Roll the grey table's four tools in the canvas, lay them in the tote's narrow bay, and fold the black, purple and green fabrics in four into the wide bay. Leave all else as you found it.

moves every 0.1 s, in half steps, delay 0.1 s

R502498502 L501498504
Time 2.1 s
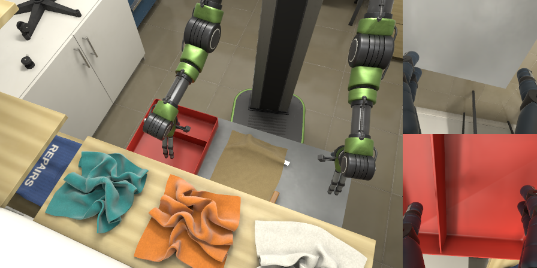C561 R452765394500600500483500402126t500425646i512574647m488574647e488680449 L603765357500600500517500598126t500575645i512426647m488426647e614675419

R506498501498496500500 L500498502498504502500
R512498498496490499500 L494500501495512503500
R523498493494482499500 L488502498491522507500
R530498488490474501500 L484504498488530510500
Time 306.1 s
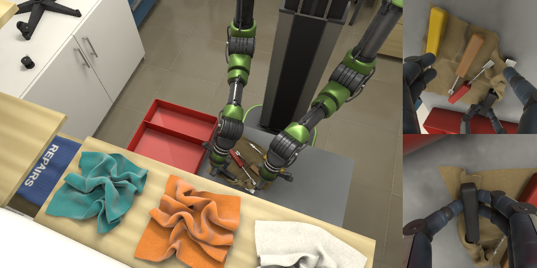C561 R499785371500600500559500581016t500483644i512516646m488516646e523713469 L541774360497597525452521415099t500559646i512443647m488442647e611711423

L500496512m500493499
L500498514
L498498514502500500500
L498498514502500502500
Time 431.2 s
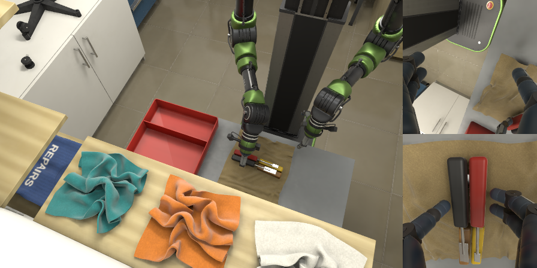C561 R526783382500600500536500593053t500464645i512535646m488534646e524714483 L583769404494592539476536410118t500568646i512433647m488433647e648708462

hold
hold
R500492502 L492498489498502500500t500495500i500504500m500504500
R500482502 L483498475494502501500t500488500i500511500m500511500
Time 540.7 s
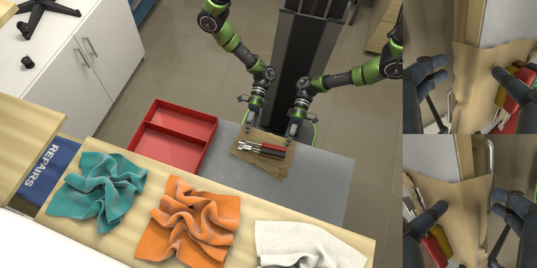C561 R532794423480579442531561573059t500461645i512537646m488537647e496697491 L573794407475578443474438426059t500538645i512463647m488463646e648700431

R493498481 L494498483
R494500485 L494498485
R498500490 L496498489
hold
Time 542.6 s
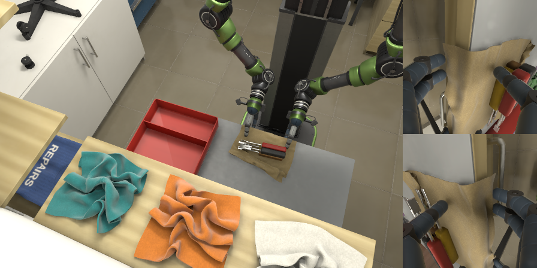C561 R531794419481579442531561573059t500461645i512537646m488537647e498697496 L572795404473574438476433430064t500541645i512460647m488460646e645701433

L499502496
L499500494
hold
L500500498
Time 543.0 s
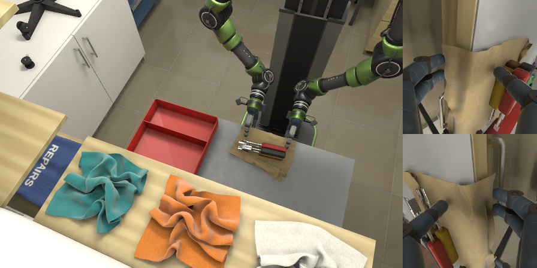C561 R531794419481579442531562573059t500461645i512537646m488537647e498697496 L572795404472571435477430433064t500541645i512460647m488460646e643701434

hold
hold
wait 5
R502498502t500502500i500498500m500498500 L500496502502500498500t500498500i500501500m500501500
R502496502t500506500i500496500m500496500 L502494502t500495500i500504500m500504500
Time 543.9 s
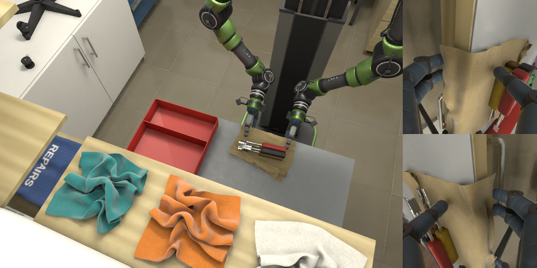C561 R531794419481579442531562573059t500461645i512537646m488537647e498697496 L572795403472571436477430433064t500541645i512460647m488460646e643701434

R501494504502500500500t500501500i500499500m500499500 L502492502504500499500i500505500
R501492504t500504500i500497500m500497500 L501492504504500499500i500503500
R501492504t500503500i500497500m500497500 L501490504t500497501i500503500m500503501
R501492504i500498500m500498500 L501492504504500499500t500498500m500501500
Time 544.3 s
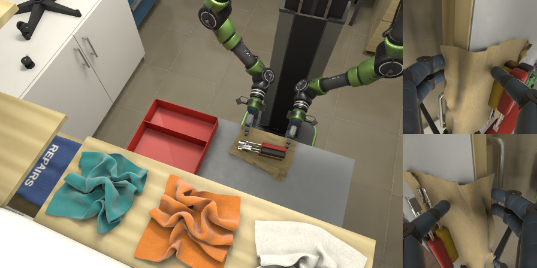C561 R531793420481579442531561573054t500464645i512535647m488535647e497697496 L572794404473573437476432431056t500537645i512463647m488463646e645701433

R503492505500500498500t500506499i500495499m500495499 L501492504504500499500t500495499i500505499m500504500
R503492505502500498500t500505500i500495500m500495500 L501492504504500499500t500495500i500505500m500505500
R503492505m500495500 L501492504504500499500t500495500i500505500
R501492504t500504500i500496500m500496500 L501492504t500496500i500505500m500505500
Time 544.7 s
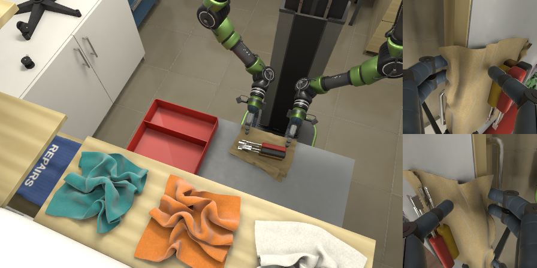C561 R531792420481580443531560573043t500470645i512531646m488531646e496696496 L572793405474575439475434429049t500532645i512467646m488467646e647700432

R501492504t500503500i500495500m500495500 L501490504504500499500t500496500i500505500m500505500
R501492506i500498500m500498500 L503490505t500495500i500505500m500505500
R501494506502500500500t500505499i500496499m500496499 L503490505504500499500i500505500m500505500
R503492507t500504500i500496500m500496500 L501492504t500496500i500505500m500505500
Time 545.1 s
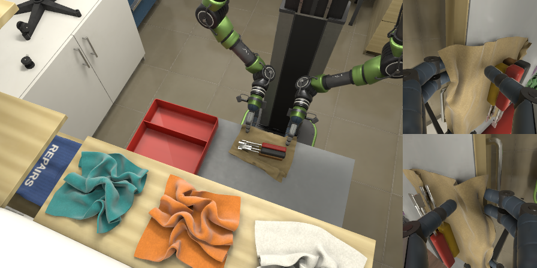C561 R532790421481580443531560574035t500474645i512526646m488526646e494696496 L572791405474576441475436428038t500528645i512472647m488472647e649700432

R503492505502500498500t500504500m500496500 L499492504504500499500t500496500i500505500m500505500
R503492505t500503501i500497501m500496501 L501492504504500499500t500498500i500501500m500501500
R501494504t500503500i500496500m500496500 L503492505504500499500t500495499i500504499m500504499
R501492504t500504500i500496500m500496500 L503490505504500499500t500496500i500505500m500505500
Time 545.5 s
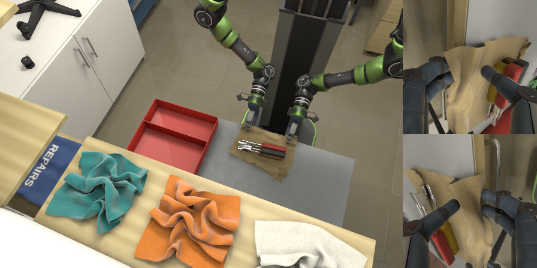C561 R532789422482581444531559575027t500478645i512522646m488522646e493695496 L573790406475578443474438426029t500523645i512477647m488477646e651699431

R501492504502500500500t500504500i500495500m500495500 L501490504
R502492502t500504500i500495500m500495500 L499490504504500499500t500497501m500504501
R502492502t500504500i500495500m500495500 L500492502t500496500i500504500m500504500
R500492500t500504500i500495500m500495500 L500490502504500499500t500496500i500505500m500505500
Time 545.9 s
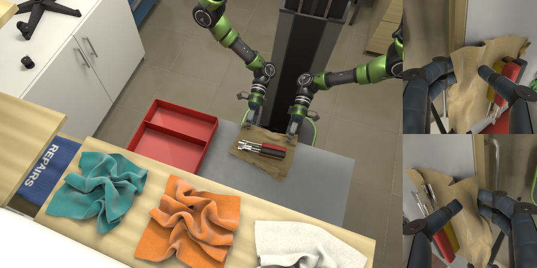C561 R532788423482581445531558575018t500483645i512518647m488517647e491695496 L573788407476580445473440425020t500519645i512482646m488482647e653698431

R500492500t500504500i500495500m500495500 L502490498t500495500m500505500
R498492498502500498500t500504500i500495500m500495500 L500490498504500499500t500496500i500505500m500505500
Rt500504500i500495500m500495500 L501494496504500499500t500496500i500505500m500505500
R501496496504500499500t500504500i500495500m500495500 L498496498504500499500t500495500i500505500m500505500
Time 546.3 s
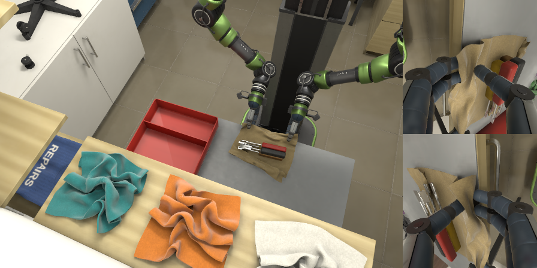C561 R532787422482582445532558575008t500487645i512512647m488512647e491695497 L573787406476581446473442423010t500514645i512487647m488487647e655698431

R501498496504500499500t500504500i500495500m500495500 L498498498504500499500i500505500m500505500
R499498496504500499500t500505500i500495500m500495500 L498498498504502499500t500495500i500505500m500505500
Rt500505500i500495500m500495500 Lt500495500i500505500m500506500
R500500500502500498500t500505500i500494500m500494500 Lt500495500i500505500m500506500
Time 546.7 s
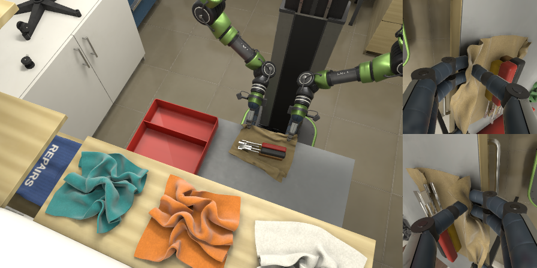C561 R532786422483583447532555577000t500491645i512507647m488507647e491694500 L573786406477583449472444422000t500509645i512492647m488492647e656698432

Rt500506499i500494499m500494499 Lt500495500i500505500m500506500
Rt500504498i500496498m500496498 Lt500494499i500506499
Rt500509496i500493496m500492496 Lt500494498i500505498m500505498
Rt500512494i500490495m500490495 Lt500490495i500508496m500509496
